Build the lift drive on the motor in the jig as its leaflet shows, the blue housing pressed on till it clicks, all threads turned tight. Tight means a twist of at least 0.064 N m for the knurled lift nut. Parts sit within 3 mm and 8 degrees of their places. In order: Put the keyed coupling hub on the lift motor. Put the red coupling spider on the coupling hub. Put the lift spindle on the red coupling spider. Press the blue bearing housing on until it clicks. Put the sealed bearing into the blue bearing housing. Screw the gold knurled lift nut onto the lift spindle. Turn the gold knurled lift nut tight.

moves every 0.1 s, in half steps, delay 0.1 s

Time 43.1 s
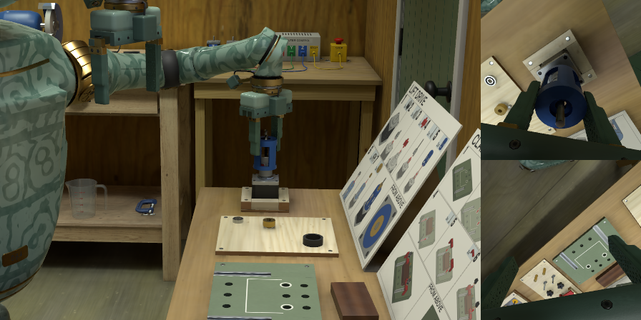C515 R459560551500600500553500585110e407517503 L516612665500600498573501568050e460575709

L498510499
L497510501
L497510501
L500508500
L500508500
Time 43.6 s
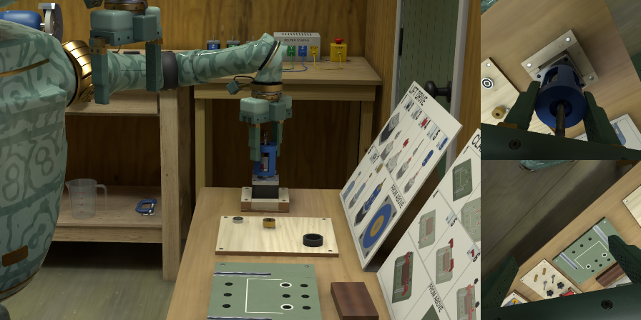C515 R459560551500600500553500585110e407517503 L515615665500600498573501568050e459576709

L500510500
L497510501
L497512501
L497516501
L497520501
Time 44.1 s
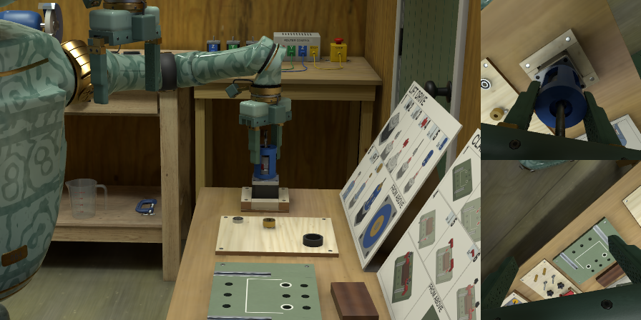C515 R458560551500600500553500585110e407517503 L515616665501600498573501568050e459577710

L497526501
L499530502
L502500501500500500500
L500500500501500503500
hold
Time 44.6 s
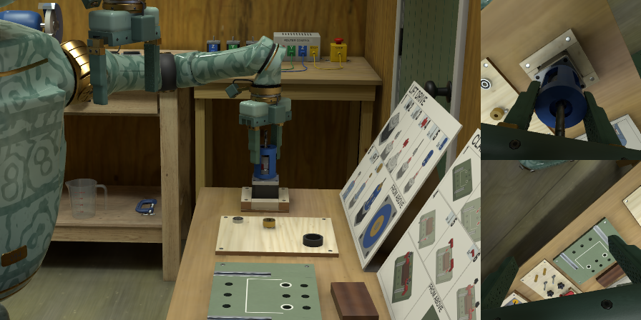C515 R459560551500600500553500585110e407517503 L516616665501600497573501568050e459577709

hold
L499496502501500498500
L499498502
L497500501502500501514
hold
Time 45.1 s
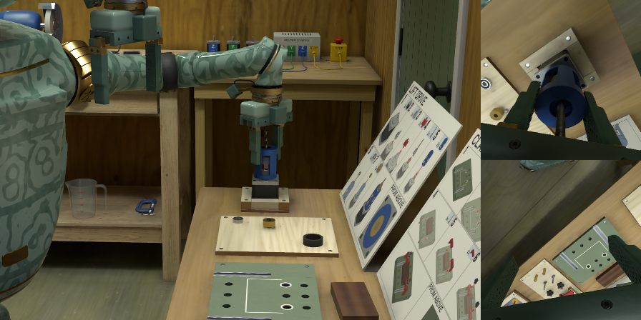C515 R459560551500600500553500585110e407517503 L515617665500600498573501568064e459577709

hold
hold
L500496500
L500490500
L500482500502500501500
L498472499
